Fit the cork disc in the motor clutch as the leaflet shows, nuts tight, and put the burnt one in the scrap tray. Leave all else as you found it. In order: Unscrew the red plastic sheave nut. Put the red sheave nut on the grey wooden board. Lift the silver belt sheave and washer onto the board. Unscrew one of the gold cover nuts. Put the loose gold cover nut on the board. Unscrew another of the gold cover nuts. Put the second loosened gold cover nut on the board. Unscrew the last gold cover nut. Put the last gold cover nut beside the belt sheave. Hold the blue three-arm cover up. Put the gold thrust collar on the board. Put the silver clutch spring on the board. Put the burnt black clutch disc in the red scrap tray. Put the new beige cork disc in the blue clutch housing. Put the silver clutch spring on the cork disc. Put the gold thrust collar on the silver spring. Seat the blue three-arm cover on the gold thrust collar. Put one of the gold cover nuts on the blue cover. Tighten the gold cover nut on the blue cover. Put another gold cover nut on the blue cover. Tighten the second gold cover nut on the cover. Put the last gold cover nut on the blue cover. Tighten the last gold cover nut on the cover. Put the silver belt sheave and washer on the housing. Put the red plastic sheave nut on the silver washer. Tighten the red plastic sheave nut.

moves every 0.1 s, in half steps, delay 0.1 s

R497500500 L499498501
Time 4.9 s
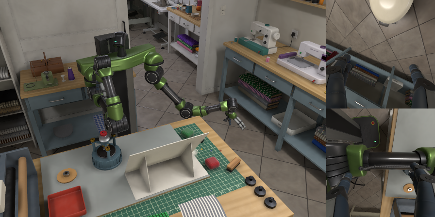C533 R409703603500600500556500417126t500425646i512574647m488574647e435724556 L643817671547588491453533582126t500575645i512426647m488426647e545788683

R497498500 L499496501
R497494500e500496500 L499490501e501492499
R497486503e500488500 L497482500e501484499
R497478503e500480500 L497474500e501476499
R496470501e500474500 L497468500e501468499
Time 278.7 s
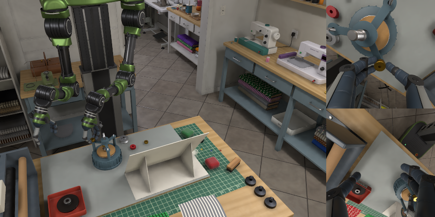C533 R347724526500600501538499592090t500446646i512553646m488553647e355705620 L401741541500600500442500419018t500519645i512484646m488484647e441696636

L500498503500632500500t500489496i500508497
L500496506500636503500m500508498
L500496506500636503500
L500496506501636501500i500507498m500509497
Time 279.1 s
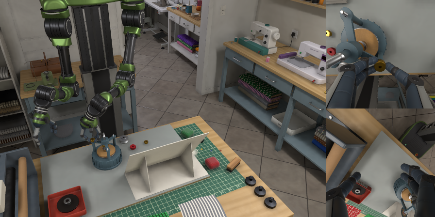C533 R347724526500600501538499592090t500446646i512553646m488553647e355705620 L401741541501600500402501482016t500518645i512485646m488485646e442691628

L501496504501626501500t500493498i500505499m500507498
L501496504501586501500t500498499i500502499m500502499
L501496504501534501500t500501500i500499500m500499500
L501498504500464500500t500502500i500498500m500498500
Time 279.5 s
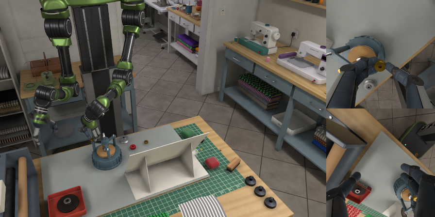C533 R347724526500600501538499592090t500446646i512553646m488553647e355705620 L401741541500600499416501554016t500518645i512485646m488485646e439683616

L501498501500412500500t500503500i500497500m500497500
L501498501500380500500t500504500i500496500m500497500
L501498501500370500500t500503500m500497500
L500498503499366501500i500497500m500496500
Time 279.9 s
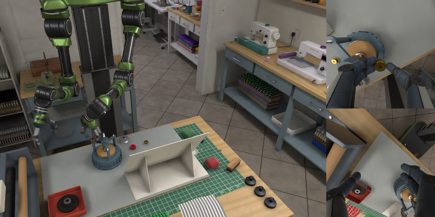C533 R347724526500600501538499592090t500446646i512553646m488553647e355705620 L401741541501600500402501518023t500521645i512482646m488481646e441687622

L499498501499366501500t500497500i500503500m500504500
L500498500496366501500
L500498500496376501500t500496500
L500498500496414501500t500496500i500504500m500503500
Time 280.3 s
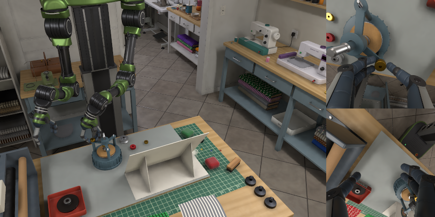C533 R347724526500600501538499592090t500446646i512553646m488553647e355705620 L402741541501600502421501439022t500521645i512482646m488482647e441694633

Lt500501500i500499500m500501499
L500498500497486500500t500497499i500502499m500505498
L501498501t500493497i500506498m500508497
Lt500490496i500508497m500510497
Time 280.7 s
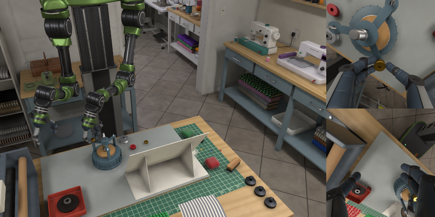C533 R347724526500600501538499592090t500446646i512553646m488553647e355705620 L401741541500600500449500414019t500519645i512483646m488483647e441696637

hold
L500498503500508500500t500495499i500504499m500507498
L501498504501546499500i500504499
L500498506501590499500
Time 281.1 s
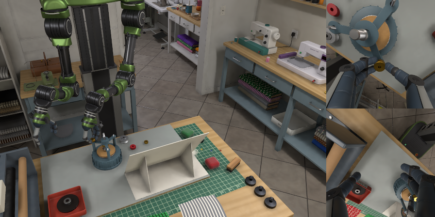C533 R347724526500600501538499592090t500446646i512553646m488553647e355705620 L402741541500600500448500414016t500517644i512484646m488484646e441696637

L498498504500622500500
L498498504500632503500t500493498
L500498506500636503500t500492497i500505498m500507497
L500498506501636501500t500491497i500506498m500508497
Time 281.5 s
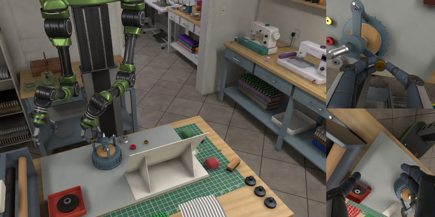C533 R347724526500600501538499592090t500446646i512553646m488553647e355705620 L401741541501600500407501463016t500518645i512485646m488484646e442693631

L500498506501636501500t500491496
L501496504501626501500t500493497i500505498m500506498
L503496506501586501500t500498499i500502499m500502499
L501496504501532501500t500501500i500499500m500499500
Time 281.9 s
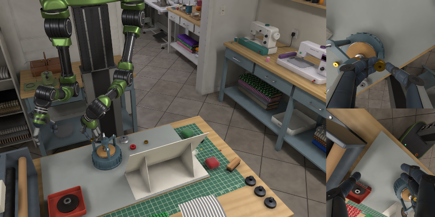C533 R347724526500600501538499592090t500446646i512553646m488553647e355705620 L401741541501600500410501543016t500517644i512485646m488484646e439684618

L503498503500464500500t500503501i500498500m500498500
L501498501500410500500t500504501i500497500m500497500
L501498501500380500500t500504500i500497500m500497500
L500498503499370501500i500497500
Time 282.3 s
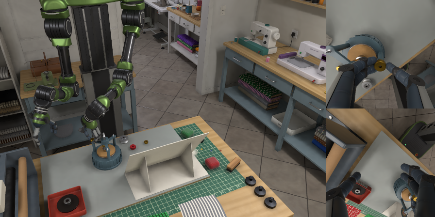C533 R347724526500600501538499592090t500446646i512553646m488553647e355705620 L401741541501600500407501537021t500520645i512482646m488482646e440685619

L500498500499368501500t500501500i500497500m500497500
L500498500497366500500t500497501i500503501m500504500
L500498500497366500500t500497501i500503501
L500498500497374500500t500496500i500504500
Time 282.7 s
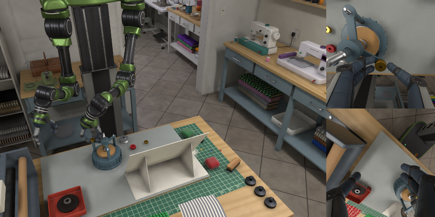C533 R347724526500600501538499592090t500446646i512553646m488553647e355705620 L402741541501600501410501457025t500522645i512480646m488480646e442693631

L500496500496414501500t500495500i500504500m500503500
L500496500496464501500t500497499i500502499m500502499
L500498503497534500500t500494498i500505498m500506498
L501498504499588499500t500494497i500506497m500507497
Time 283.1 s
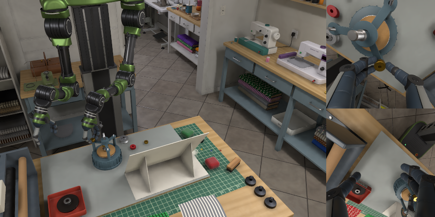C533 R347724526500600501538499592090t500446646i512553646m488553647e355705620 L401741541500600500447500415018t500518646i512483647m488483647e441696636

L498498504500620500500t500493497i500507498m500507498
L498498504500632500500t500492497m500507498
L500496506501636501500t500491497m500507498
L500496506500636503500t500490497i500507498m500509497
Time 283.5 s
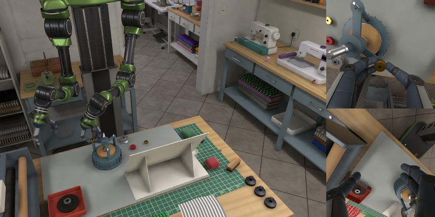C533 R347724526500600501538499592090t500446646i512553646m488553647e355705620 L401741541501600500407501462016t500518645i512485646m488485646e442693631

L500496506501636501500t500489496
L501496504501626501500t500492497i500505498m500506498
L501496504501586501500t500498499i500502499m500502499
L501496504501532501500t500501500i500499500m500499500
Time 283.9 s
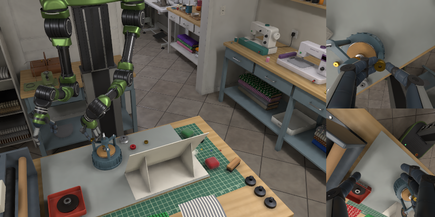C533 R347724526500600501538499592090t500446646i512553646m488553647e355705620 L401741541501600499410501543016t500518645i512485646m488485646e439684618

L501498504501464501500t500502500i500498500m500498500
L501498501500412500500t500504500i500497500m500497500
L501498501500380500500t500504500i500496500m500497500
L501498501499370501500i500496500m500496500
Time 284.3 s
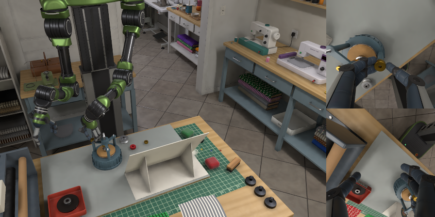C533 R347724526500600501538499592090t500446646i512553646m488553647e355705620 L401741541501600500407501537021t500520645i512483646m488482646e440685619

L500498503499366501500i500496500m500496500
L500498500499366501500t500497500i500504500m500504500
L500498500497368500500i500504500m500505500
L500498500497376500500t500496500
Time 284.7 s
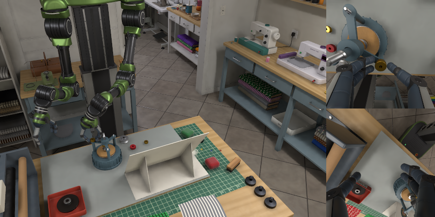C533 R347724526500600501538499592090t500446646i512553646m488553647e355705620 L402741541501600502410501457026t500522645i512479646m488479646e442693631

L500496500496414501500t500497500i500504500m500504500
L500496500496464501500t500499500i500501500m500501500
L500498503497532500500t500496499i500503499m500505499
L500500503499588499500t500492497i500506498m500508497
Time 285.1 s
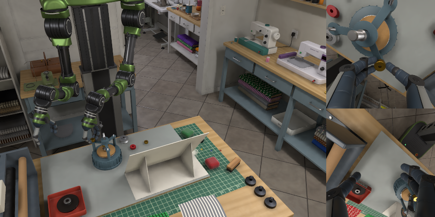C533 R347724526500600501538499592090t500446646i512553646m488553647e355705620 L402741541499600501447500415019t500519645i512483647m488483647e441696636

L500500503499620499500t500490496i500508497m500508497
L500498503500632500500t500489496i500508497m500508497
L500498506501636501500i500507498
L500498506501636501500m500508497
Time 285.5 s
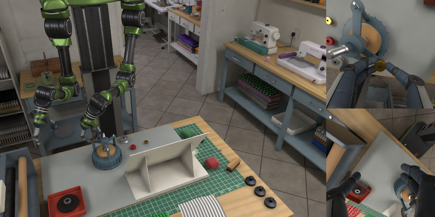C533 R347724526500600501538499592090t500446646i512553646m488553647e355705620 L401741541501600500408501462016t500518644i512485646m488485646e442693631

L501498504501636501500
L501496504503628503500t500493498i500505498m500506498
L501496504503586503500t500498499i500502499m500502499
L501496504501534501500t500501500i500499500m500499500
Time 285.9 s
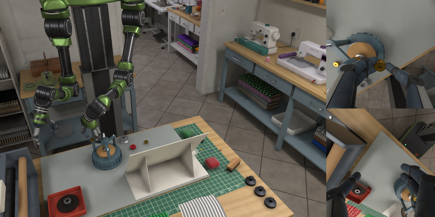C533 R347724526500600501538499592090t500446646i512553646m488553647e355705620 L401741541501600499410501543016t500518644i512485646m488485646e439684618

L501498504500464500500t500502500i500498500m500498500
L501498501500412500500t500503500i500497500m500497500
L501498501500380500500t500503500i500497500m500497500
L501498501500370500500i500496500m500497500
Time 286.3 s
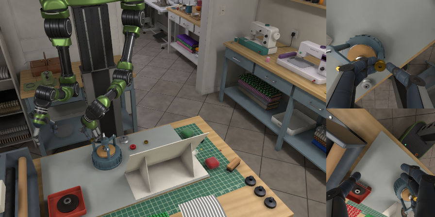C533 R347724526500600501538499592090t500446646i512553646m488553647e355705620 L401741541501600500407501537021t500520645i512483646m488482646e440685619

L500498503499368501500i500496500m500496500
L500498503499366501500t500498501i500503501m500504500
L501498501497366500500t500497501i500504501
L500498500497374500500t500497501
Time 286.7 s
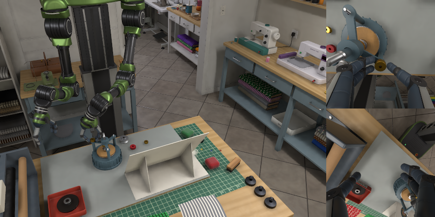C533 R347724526500600501538499592090t500446646i512553646m488553647e355705620 L402741541501600501410501457026t500522645i512480646m488479647e442693631

L500498500496414501500t500495500i500504500m500504500
L500498500496458501500t500498499i500502499m500502499
Lt500495498i500505498m500505498
Lt500492497i500508497m500509497
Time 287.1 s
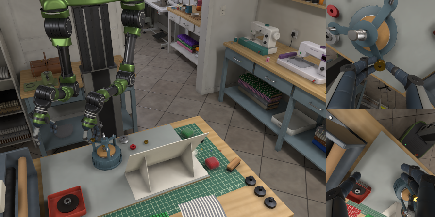C533 R347724526500600501538499592090t500446646i512553646m488553647e355705620 L401741541500600500448500415018t500519646i512483647m488483647e441696637

Lt500492497m500509497
L500498503500508500500t500491497i500509497m500510497
L500498503500546500500t500491497i500509497m500511497
L501498504501590499500
